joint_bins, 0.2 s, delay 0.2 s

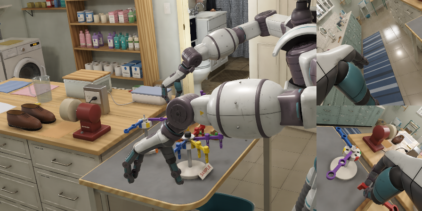R joints 97 68 -102 107 63 -44 37, 679 -337 209, -2 1 -100, 97 26 -1, 4, tips 22 45 153, 29 70 154, 5 67 155. L joints 84 113 -80 123 84 -46 15, 423 600 335, 0 0 -100, -100 0 0, 119, tips 21 14 152, 30 -130 154, 6 -130 154. Torso joints 554. Base. Camera 2 1582 952, 35 -87 -35, -94 -33 -9

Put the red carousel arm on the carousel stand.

131 105 130 116 121 103 166 0 128 128 128 128 128 128 128 128 128 129 129 129 129 128 128 128 255 128 128 128 128 128 128 128 128 128 127 128 128 128
